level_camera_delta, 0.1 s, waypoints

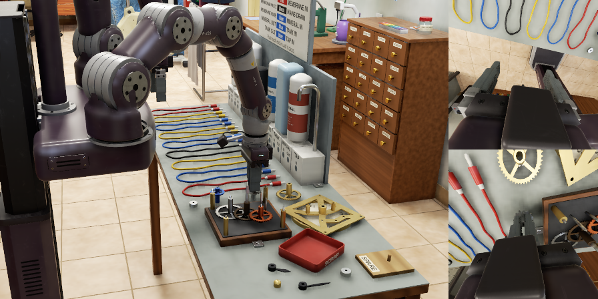R 85 666 1369, -1 100 -1, 25 0 -97, 11. L -197 476 1610, 0 100 -1, 29 -1 -96, 94. Base. Camera 711, 0 38 93, 100 -1 0

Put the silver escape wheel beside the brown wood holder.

R500505500500501499489 L500500500501499500500 B500500500
